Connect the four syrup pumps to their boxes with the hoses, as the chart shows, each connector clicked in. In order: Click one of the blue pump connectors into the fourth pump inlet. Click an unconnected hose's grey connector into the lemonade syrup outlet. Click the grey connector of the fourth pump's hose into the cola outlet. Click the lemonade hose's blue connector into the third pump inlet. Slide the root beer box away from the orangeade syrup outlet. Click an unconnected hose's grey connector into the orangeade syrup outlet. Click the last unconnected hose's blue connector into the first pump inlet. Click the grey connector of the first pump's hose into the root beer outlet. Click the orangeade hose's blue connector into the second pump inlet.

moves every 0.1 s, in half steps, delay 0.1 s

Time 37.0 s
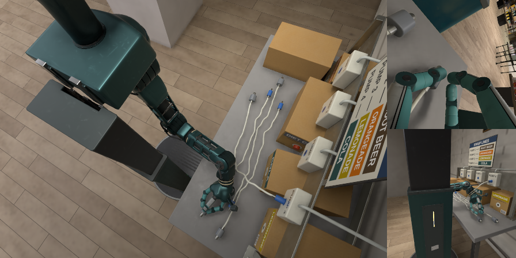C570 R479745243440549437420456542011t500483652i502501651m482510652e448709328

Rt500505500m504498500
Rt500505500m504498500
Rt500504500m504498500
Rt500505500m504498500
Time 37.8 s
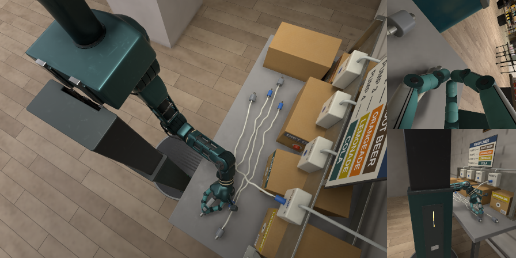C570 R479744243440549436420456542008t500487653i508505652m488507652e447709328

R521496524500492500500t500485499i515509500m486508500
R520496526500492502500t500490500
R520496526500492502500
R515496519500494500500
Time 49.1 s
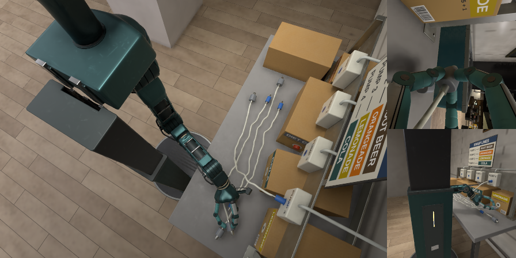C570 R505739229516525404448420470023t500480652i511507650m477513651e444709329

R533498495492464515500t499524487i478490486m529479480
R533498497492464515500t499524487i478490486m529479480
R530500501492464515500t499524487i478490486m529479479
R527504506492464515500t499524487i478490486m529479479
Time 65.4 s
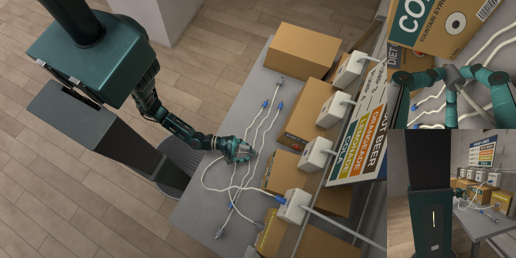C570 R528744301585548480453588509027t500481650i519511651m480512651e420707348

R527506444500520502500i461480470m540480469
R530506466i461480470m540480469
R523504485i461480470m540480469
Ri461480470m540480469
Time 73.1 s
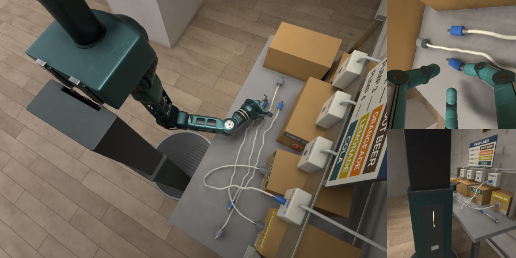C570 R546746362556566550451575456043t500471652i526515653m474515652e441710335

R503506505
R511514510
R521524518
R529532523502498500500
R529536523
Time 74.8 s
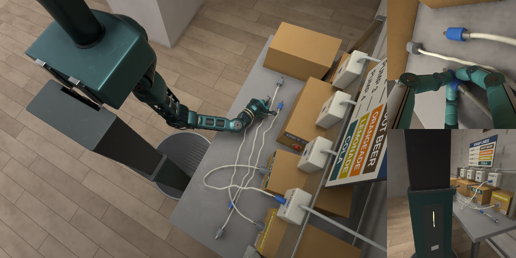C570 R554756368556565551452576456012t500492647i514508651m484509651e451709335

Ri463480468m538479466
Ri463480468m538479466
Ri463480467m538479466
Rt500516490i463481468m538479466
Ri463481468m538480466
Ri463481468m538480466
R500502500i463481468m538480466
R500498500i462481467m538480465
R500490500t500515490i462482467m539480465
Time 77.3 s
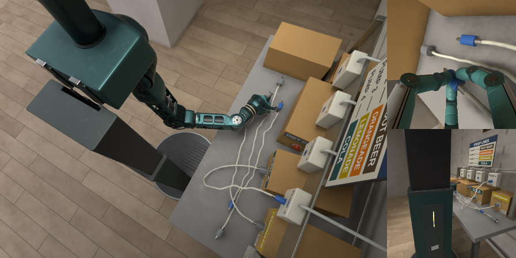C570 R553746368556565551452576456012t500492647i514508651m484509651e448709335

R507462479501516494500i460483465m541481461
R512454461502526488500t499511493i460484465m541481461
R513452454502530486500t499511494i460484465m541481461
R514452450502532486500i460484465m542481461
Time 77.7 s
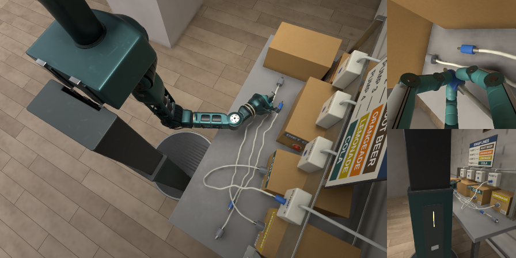C570 R555739364564562545451578462012t500492647i514508651m484509651e444709335

R512452449502534486500i460484464m542481460
R510452449502536486500i460484464m542481460
R508452451502536486500t499510494i459484464m541481460
R504452452502534486500i460484465m541481461
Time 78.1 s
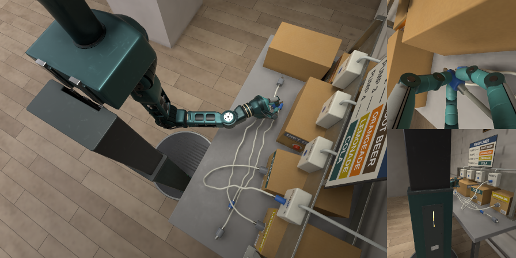C570 R558729352579555529451584475012t500492647i514508650m484509651e438710336

R502452452500534488500i460484465m541481461
R500454449500536490500t499510495i460485466m541481462
R498458447501536492500t499509495i460484465m541481461
R499460443501538496500t499509495i459484464m541481461
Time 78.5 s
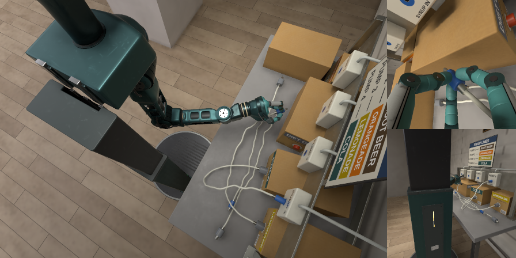C570 R559718341588547508454588488012t500492647i514508650m484509651e434710336

R499462443500538498500i459485465m541481461
R497462441500538500500i460485465m541482461
R496464439499536504500t499509496i460485465m541482461
R493464440501536506500t499508496i459485465m542482461
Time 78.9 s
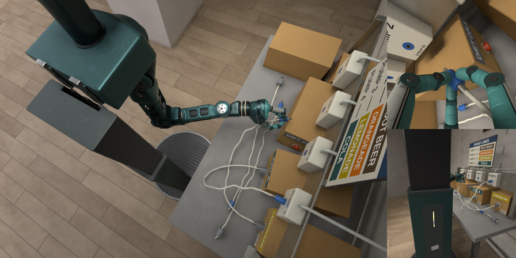C570 R558711328588545484454589501012t500492647i514508650m484509651e434710336

R491464440501536506500t499508496i459485464m542482461
R490462438501538508500t499508496i459485465m542482461
R490462436500536510500t499508496i459485465m541482461
R492464436502536511500t499508496i459485465m541482461
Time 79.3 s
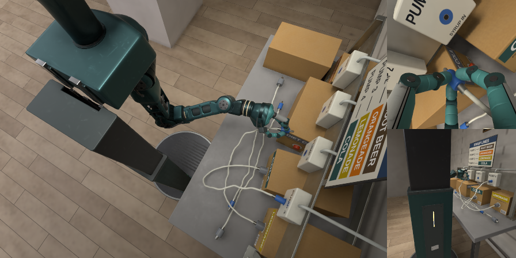C570 R556703315578550463452586514012t500492648i514508650m484509651e440710336

R506474438503530509500i459485465m542482461
R523484447501522506500t499507496i459486464m542482460
R528494462499512504500i459486464m542482460
R524500477t499507497i459486465m542482461
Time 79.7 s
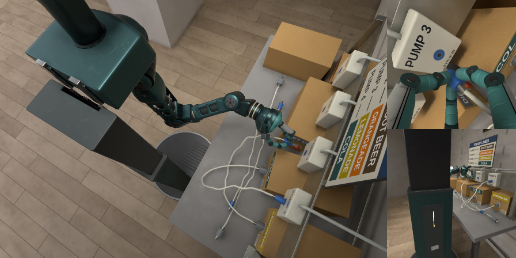C570 R557698302566555449451583526012t500492648i514508650m484509651e450709336

R514502490t499507497i459486465m541482461
Rt499506497i459486465m541482461
Rt499506497i459486465m542482461
Rt499506497i459486465m542482460
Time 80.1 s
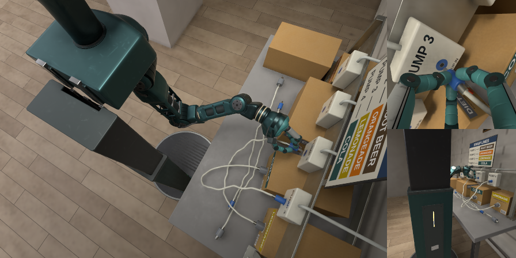C570 R560698298564555447451583527012t500492648i514508650m484509651e454708335

Rt499506498i459486465m542482461
R502502498t499506498i459486465m542483461
R507502495t499506498i459486465m542483461
R509500493t499506497i459487464m542482460
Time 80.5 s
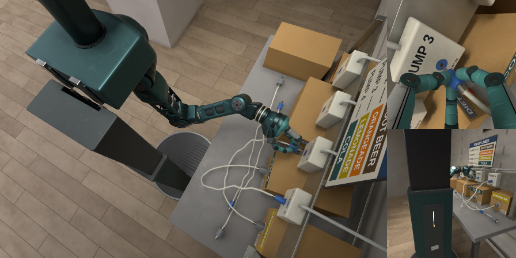C570 R560698298564555447451583527012t500492648i514508650m484509651e454708335

R509500495t499505498i459487465m542482460
R509500495t499505498i459487465m542483460
R511500496t499505498i459487464m542483460
R511500496t499505498i458487464m542483460
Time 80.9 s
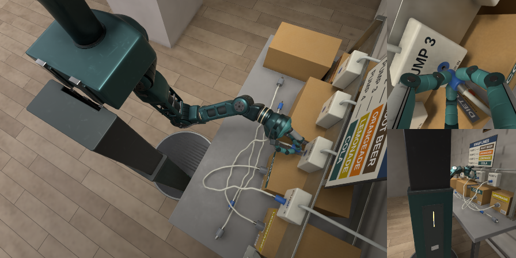C570 R562698297564555447451583527012t500491648i514508650m484509651e456708335

R509500493t499505498i458487464m542483460
R509500493t499505498i458487464m542483460
R511500494t499504498i458487464m542483460
R513500494t499504498i458487464m542483461
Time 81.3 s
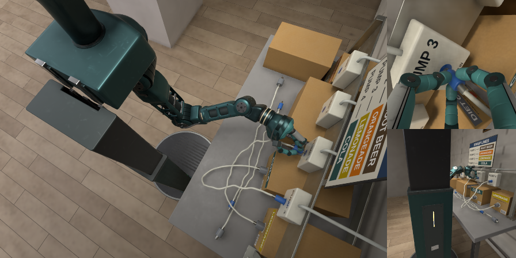C570 R564698296564555447451583527012t500492648i514508650m484509651e458707335

R515500492t499504498i458487464m542483461
R517500493t499504498i458487464m541484461
R515500492t499504499i458487465m542484462
R518500491500500500500t499504499i458487465m542484462
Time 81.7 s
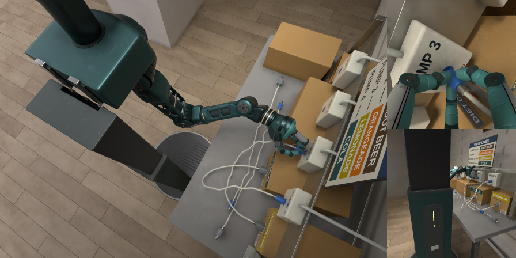C570 R565698295564556447451583527012t500492647i514508650m485509651e459707334

R522502489t499504499i458487465m542484462
R526502488t499504499i458487465m542484462
R527502486t500520486i465480470m536479470
R524502488t500519486
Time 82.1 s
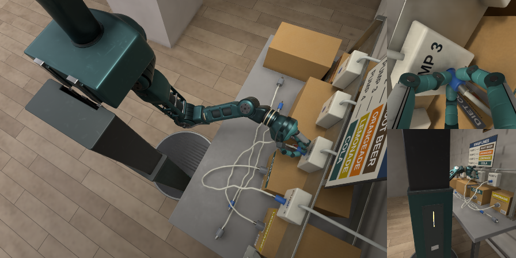C570 R566698295564556447450582527012t500492647i514508650m485509651e461707334

R529502486
R529502486
R529502486t500516489
R524504488
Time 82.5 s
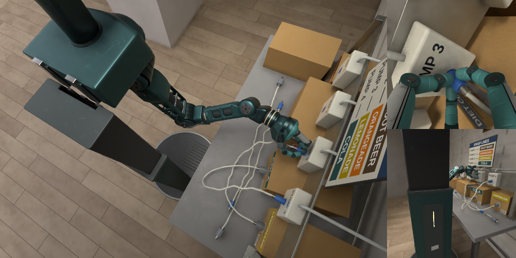C570 R567698294564556447450582527010t500495645i514508650m484509650e462706334

R520504491
R513506494
R509506495
R504506499
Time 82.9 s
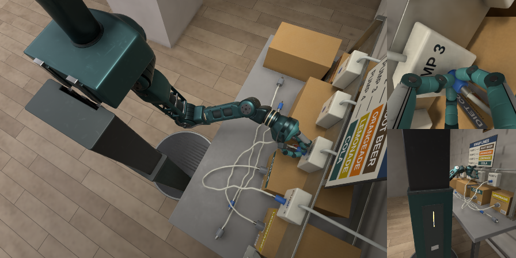C570 R567698294564556447450583527009t500496644i514508650m484509651e462706334

R502504500
R500504500
hold
hold
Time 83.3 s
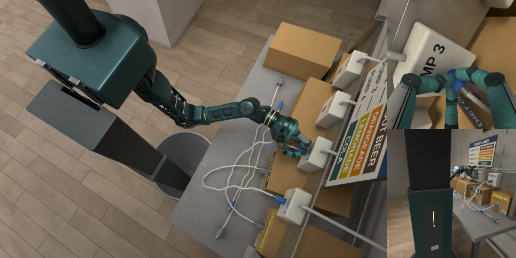C570 R567698294564555447451583527009t500497644i514508650m484509651e461707334

hold
R502504498t500509494i475486483m526485483
R504504499t500502499i493496497m507496497
Rt500499500i501500500m499500500
Rt500498500
Rt500498500i501500500m499501500
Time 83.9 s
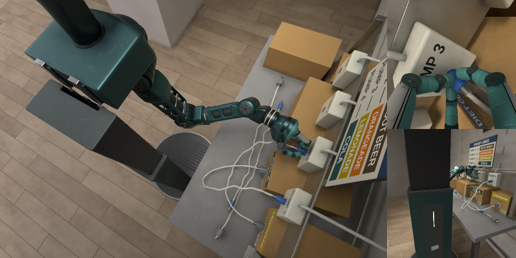C570 R567697294564555447451583527011t500496644i515509651m483510651e461707334

R502502500t500497501i501501500m499501500
R491490505t500488503i506503500m494503500
R482478513498500500500t500478507i509505501m491505501
R474466526490494498500t500481506i509505501
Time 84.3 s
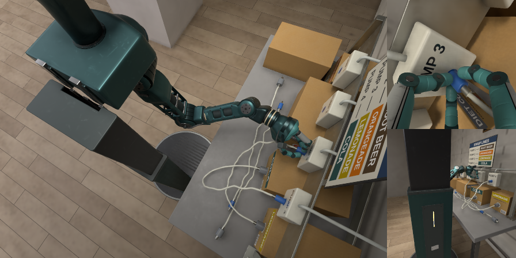C570 R567697295564556447450583527018t500492645i518510651m481511651e461707334

R472466538482486499500i505503501m496502501
R481478544474480498500t500495502
R493494541470478495500
R502504539470478495500t500498501
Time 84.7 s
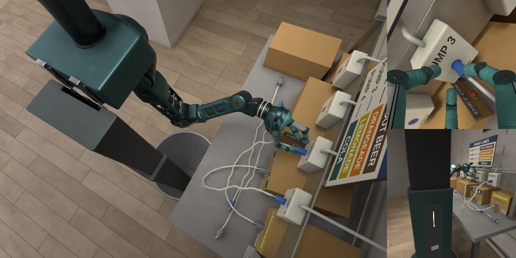C570 R562691302569549447450585512041t500473651i525515652m474515652e455708336

R504510539470476497500
R504514539470476497500
R504518539470476497500t500502500i498499500m502499500
R504518539470476497500t500504500i496498500m504498500
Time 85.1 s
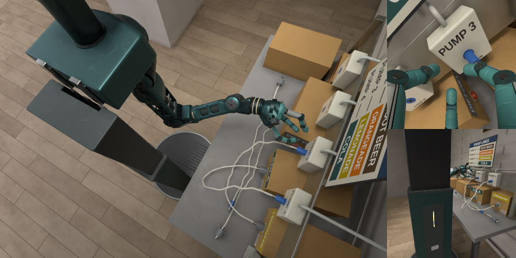C570 R563692310579535450452586485042t500471652i525515652m474515652e447709336

R505518535470476497500t500504500
R507518533470474499500t500504500i496498500m504498500
R506518535470474499500t500504500i496498500m504498500
R505516535470476499500t500504500i496498500m504498500
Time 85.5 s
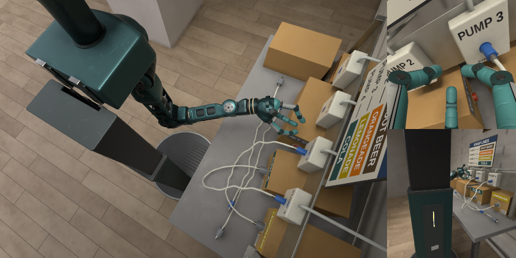C570 R564695318587524458458580458034t500475652i522513652m478513652e442710336

R503518535472476500500t500504500i496498500m504498500
R505518535472474500500t500504500i496498500m504498500
R505516533471474502500t500504500i496498500m504498500
R505514531471474502500t500504500i496498500m504497500
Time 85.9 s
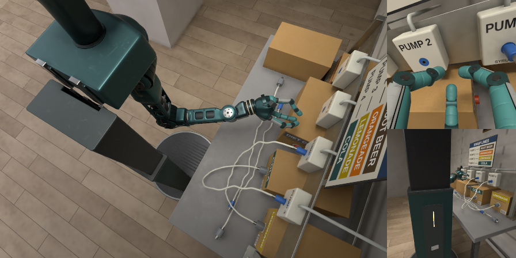C570 R565699326594516470467568435024t500480652i518510652m482510652e440710336

R505514533471474502500t500504500i496498500m504497500
R505514533469474501500t500504500i496498500m504497500
R505512531471476502500t500504500i496498500m505497500
R504510527476478500500t500504500i496498500m505497500
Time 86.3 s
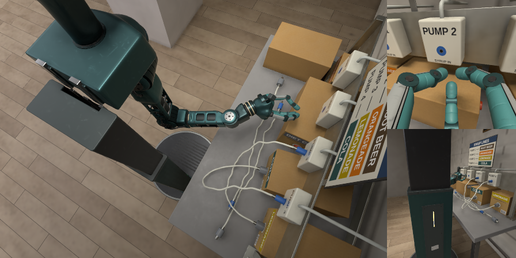C570 R567701334598512485481552417014t500485652i513508652m487508653e441710335

R502508523480482501500t500504500i496498500m505497500
R502506514486486502500t500504500i496498500m505497500
R501504508492492501500t500504500i496498500m505497500
R501502504496496501500t500504500i496497500
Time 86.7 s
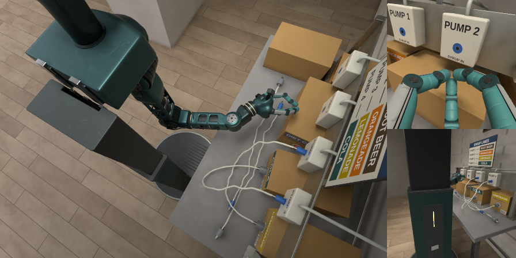C570 R567703339599512496492538408004t500490652i509505653m492505653e444710335

Rt500505500i495497500m503498499
Rt500503499i496497498m506497497
Rt500505498i494496497m508496496
Rt500505497i494496496 B501500500
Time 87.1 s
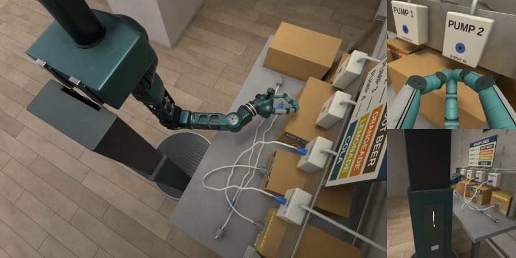C570 R568704339599512498493536407000t500492653i507504654m493504654e444709335

B507500500
B520500500
B534500500
B547500500
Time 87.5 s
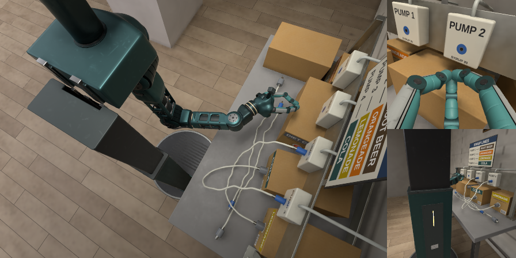C570 R569703341599512498494537407000t500492653i507504653m494504654e446709338

R504504511 B555500500
B561500501
Rm507496496 B563500501
Rt500504498 B561500500
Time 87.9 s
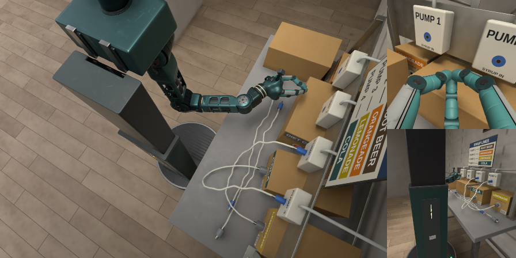C570 R580704362599512498493536407000t500492653i507504653m494504654e457710357

B555500500
B546500500
B533500500
B520500500
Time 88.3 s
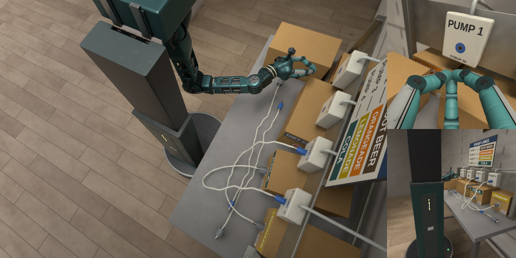C570 R592704383599512498493536407000t500492653i507504653m494504654e468710378

hold
Ri495497497
Rm506496497
hold
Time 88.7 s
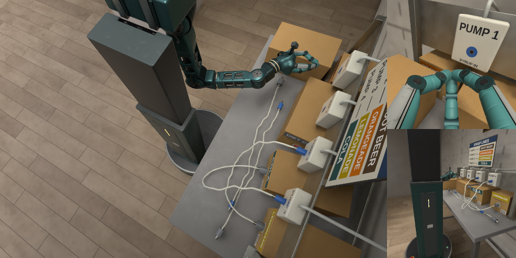C570 R594704387599512498493536407000t500492653i507504653m494504654e470710382

hold
R499508506498496502500m506497496
R495516507493492505500t500504498
R490528511487484508500
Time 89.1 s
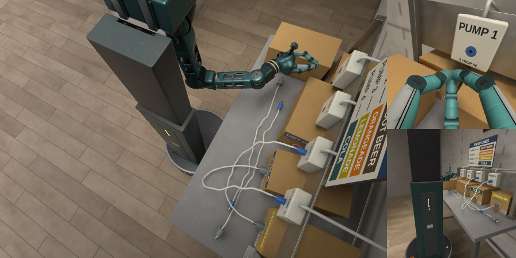C570 R593704387599513499494536407000t500492653i507504653m494504654e470710382

R485538516484478512500t500503498
R486546522482474513500
R488550524479474515500
R491552521479474515500
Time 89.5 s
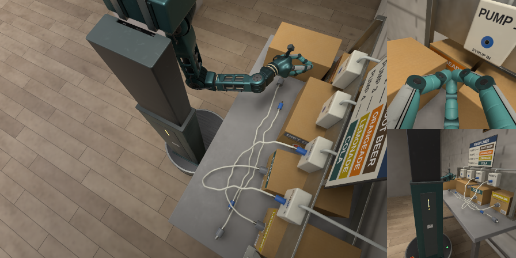C570 R591712391597521511506525403000t500492653i507504653m494504653e471709382

R495554519479472515500
R504552515479472515500
R513552510479472515500
R523550508479474515500
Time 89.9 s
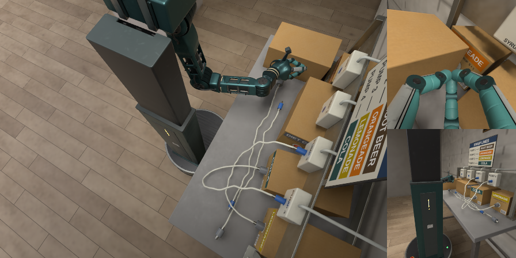C570 R590723395591533526523512403000t500492653i507504653m494504653e478709380

R531546507479474515500
R539540508482476513500
R545534507486480510500
R539526508491490507500i496497497m505497497
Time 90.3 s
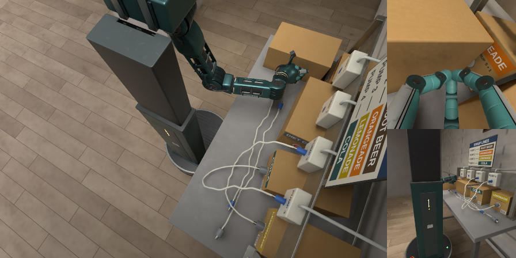C570 R596734397581546536540502408000t500492653i507504653m494504653e492705376

R531516509
R520508511500498502500
R518500515500496500500t500503498
R521498522500494500500t500513492i481489486m520489485
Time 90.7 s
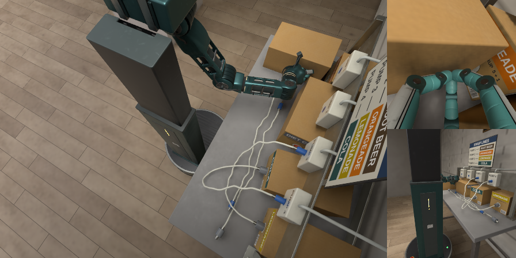C570 R602738399577550539545500411000t500493652i507504653m493504653e502701375

R528498529500494498500t500523483i468482470m532481469
R534498538500492498500t500529477i462478460m539478458
R539498547500490498500t500528479i463479462
R542500555500490498500i463479463m538478460
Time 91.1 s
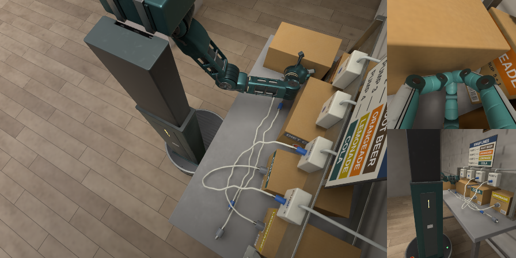C570 R604738399575551541548500412000t500496649i506503650m494503652e506698374

R545500562500490498500t500494504i502501502m500500501
R545500564500488498500t500497504i499500503m501499501
R540500565502488498500i499499502
R540500565502488498500t500498503i499499502
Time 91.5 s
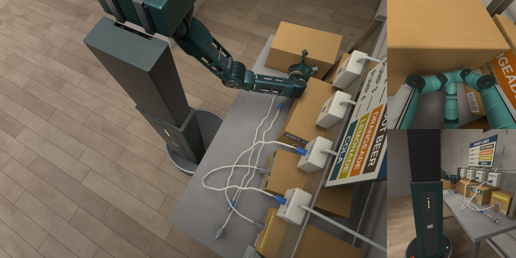C570 R608738403573551544552500414000t500496649i506504651m492505654e512694375

R540500565500486498500t500498501i498499499m507496496
R537500561500484500500t500510494i481489487m524486483
R534498556t500521485i469482473m537479467
R508510511498500502500t500527480i463478463m541476457 B500500500
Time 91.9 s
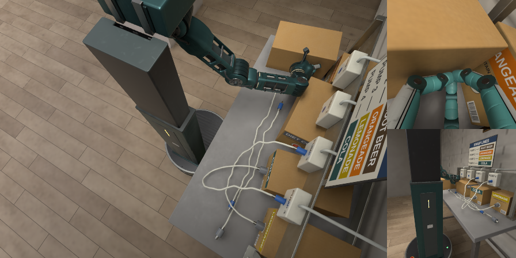C570 R610738406574550546553499415000t500496649i507504651m492504654e516692376

hold
hold
R501494504t500526480
R502494502
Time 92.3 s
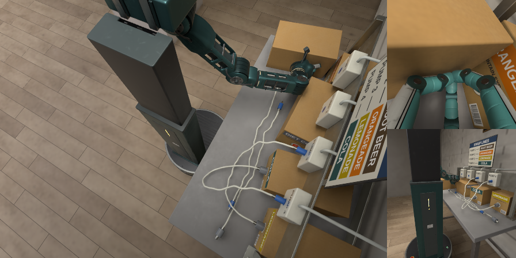C570 R611740407574551544552498415000t500497649i506504651m494503653e514693376

hold
R505498507500500498500
R508496513499500496500
R511496520499500494500
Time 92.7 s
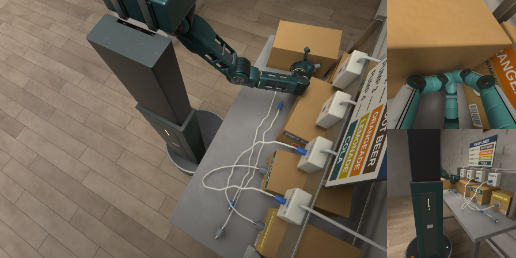C570 R611739407574550545553498415000t500497649i506504651m494503653e515692376

R516494527499500494500
R521494536497500493500
R524492540497500491500
R524492542499500492500i464479464
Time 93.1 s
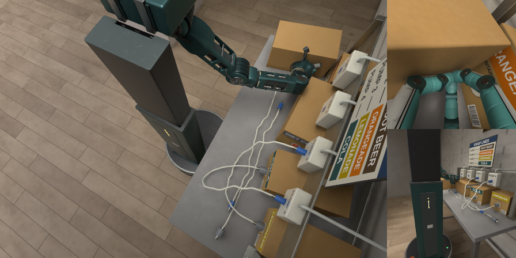C570 R612739407576549543552495415000t500497649i506504651m494503653e515693377

R524492542
R522492542
hold
R516492537499502496500
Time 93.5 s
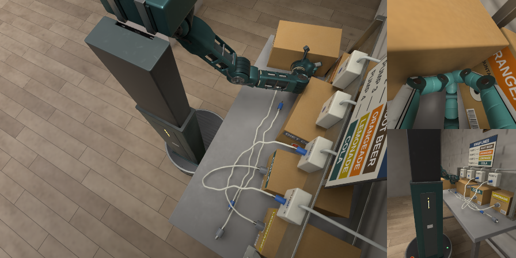C570 R613739409576548544552494415000t500497649i506504651m494503653e516692377

hold
hold
R513494534
R514494537
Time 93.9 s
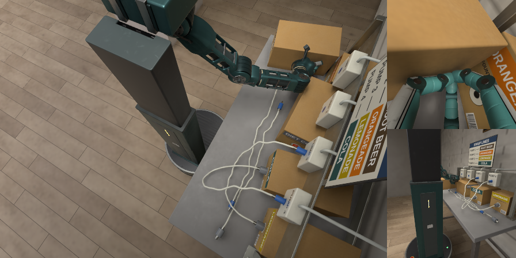C570 R614739410576547544553493416000t500497649i506504651m494503653e517691377

R514494539
R514494539
R512494536
hold
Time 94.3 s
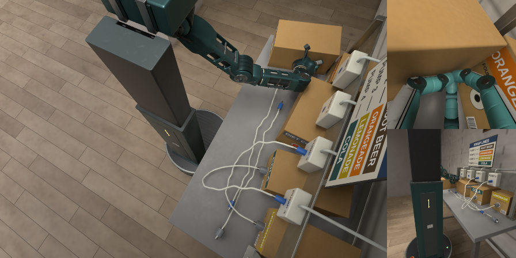C570 R615739411576546545554493416000t500497649i506504651m494503653e518690378

hold
Ri463479463
R506494527t500525481i464479464m539478459
R499494520t500513489i475486478m527484474
R484494510t500489500i501501495m500500493
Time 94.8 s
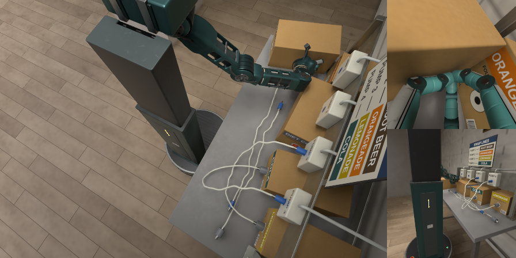C570 R615739412576546546554492416000t500497649i506504651m494503653e518690378

R456494497t500476503i521512501m478512499
R429498489498506502500t500468504i523514502m476514500
R416498483492496497500t500467504
R414498478487486494500t500473502
